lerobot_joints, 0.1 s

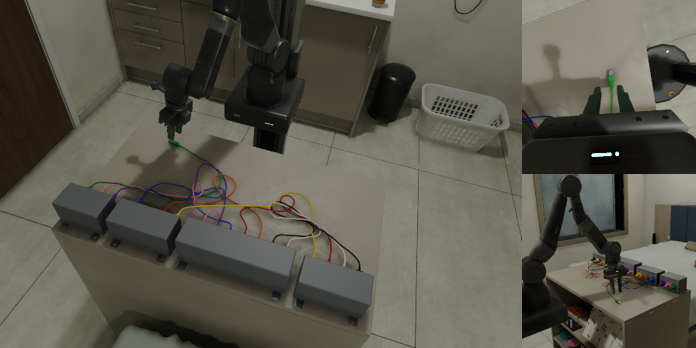R joints 15 36 109 -17 36 100, 420 -201 914, -3 -17 -99, -98 19 -1, 29. Torso joints 487. Base. Camera 1232 287 1739, -66 -15 -74, -30 95 7
{"j1.pos": 15.1, "j2.pos": 35.8, "j3.pos": 108.6, "j4.pos": -17.0, "j5.pos": 35.6, "j6.pos": 99.8, "grip.pos": 26, "t1.pos": 487.4, "forward.pos": 0.0, "left.pos": 0.0, "turn_left.pos": 0.0}

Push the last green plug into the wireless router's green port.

{"j1.pos": 15.2, "j2.pos": 35.8, "j3.pos": 109.0, "j4.pos": -17.1, "j5.pos": 35.5, "j6.pos": 100.4, "grip.pos": 26, "t1.pos": 487.4, "forward.pos": 0.0, "left.pos": 0.0, "turn_left.pos": 0.0}
